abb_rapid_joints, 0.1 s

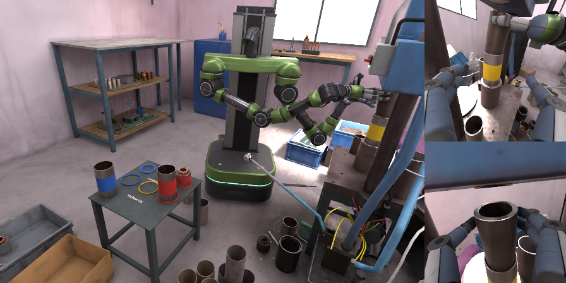R joints -60 69 61 61 -54 44, 433 578 861, 41 91 9, 91 -41 0, 62, tips 0 -37 145, 12 42 146, -12 42 146. L joints 97 36 125 129 -105 78, 265 570 764, 99 10 -7, 10 -99 1, 110, tips 0 64 145, 12 -63 147, -12 -63 147. Torso joints 10. Base. Camera 1541 -83 1119, -89 -7 -45, -10 99 4
T_ROB_R: MoveAbsJ [-60.2,68.9,61.1,61.1,-54.3,44.3], vmax, fine, tool0;
T_ROB_R: g_MoveTo 61.9;
T_ROB_R: Set_thumb [0.0,-37.4,144.5];
T_ROB_R: Set_index [11.5,41.5,146.2];
T_ROB_R: Set_middle [-11.5,41.6,146.2];
T_ROB_L: MoveAbsJ [96.5,36.0,125.3,128.5,-105.0,78.1], vmax, fine, tool0;
T_ROB_L: g_MoveTo 109.9;
T_ROB_L: Set_thumb [0.0,64.2,145.4];
T_ROB_L: Set_index [11.5,-62.8,146.9];
T_ROB_L: Set_middle [-11.5,-62.8,146.9];
Set_torso [9.7];
Set_base [0.0,0.0,0.0];

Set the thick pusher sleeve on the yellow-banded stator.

T_ROB_R: MoveAbsJ [-60.1,69.1,61.9,59.5,-55.6,47.0], vmax, fine, tool0;
T_ROB_R: g_MoveTo 47.1;
T_ROB_R: Set_thumb [0.0,-2.2,132.8];
T_ROB_R: Set_index [11.5,10.6,139.3];
T_ROB_R: Set_middle [-11.5,10.6,139.4];
T_ROB_L: MoveAbsJ [96.6,36.0,125.4,128.6,-105.0,78.2], vmax, fine, tool0;
T_ROB_L: g_MoveTo 110.4;
T_ROB_L: Set_thumb [0.0,64.4,145.3];
T_ROB_L: Set_index [11.5,-63.1,146.9];
T_ROB_L: Set_middle [-11.5,-63.2,146.8];
Set_base [0.0,0.1,0.0];
